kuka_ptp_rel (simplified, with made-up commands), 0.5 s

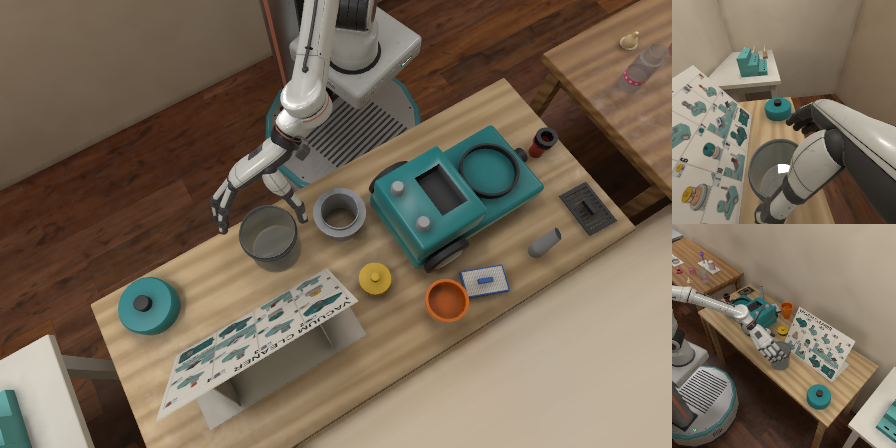R joints 59 3 116 -67 35 119, 326 -585 176, 44 -38 -81, -65 -76 0, 136, tips 21 -23 171, 30 156 173, 6 157 173, -18 158 168, -40 155 141. Torso joints 320. Base. Camera 715 -697 1133, -26 22 -94, 73 69 -4

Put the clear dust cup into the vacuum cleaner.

PTP_REL {A1 0.32, A2 0.41, A3 -0.07, A4 0.69, A5 -0.62, A6 -0.58}
